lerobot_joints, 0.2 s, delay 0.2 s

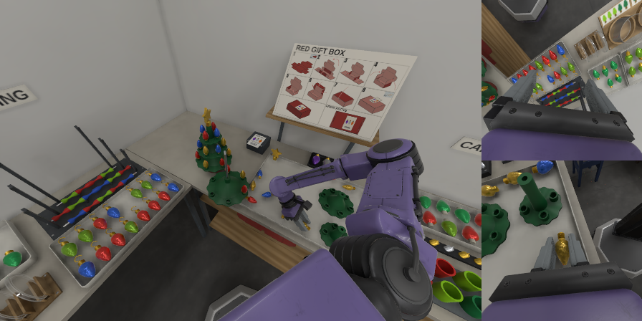R joints 107 69 31 117 -54 -110 54, 238 -403 40, -63 -30 -72, -44 90 0, 28. L joints 168 44 16 89 -10 -110 34, 476 401 424, 0 0 -100, 21 98 -1, 94. Torso joints 752. Base. Head -28 46. Camera 122 -38 710, 61 -33 -72, -47 -88 0
{"right_j1.pos": 106.9, "right_j2.pos": 69.0, "right_j3.pos": 30.5, "right_j4.pos": 116.5, "right_j5.pos": -54.2, "right_j6.pos": -109.6, "right_j7.pos": 53.6, "right_grip.pos": 30, "left_j1.pos": 167.9, "left_j2.pos": 44.0, "left_j3.pos": 16.0, "left_j4.pos": 88.6, "left_j5.pos": -9.6, "left_j6.pos": -109.8, "left_j7.pos": 33.9, "left_grip.pos": 100, "t1.pos": 752.5, "forward.pos": 0.0, "left.pos": 0.0, "turn_left.pos": 0.0, "pan.pos": -27.9, "tilt.pos": 46.0}

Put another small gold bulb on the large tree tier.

{"right_j1.pos": 121.4, "right_j2.pos": 80.5, "right_j3.pos": 36.6, "right_j4.pos": 128.0, "right_j5.pos": -52.9, "right_j6.pos": -110.7, "right_j7.pos": 50.9, "right_grip.pos": 25, "left_j1.pos": 167.7, "left_j2.pos": 43.9, "left_j3.pos": 16.1, "left_j4.pos": 88.4, "left_j5.pos": -9.4, "left_j6.pos": -110.0, "left_j7.pos": 33.9, "left_grip.pos": 100, "t1.pos": 751.4, "forward.pos": 0.0, "left.pos": 0.0, "turn_left.pos": 0.0, "pan.pos": -27.9, "tilt.pos": 45.8}
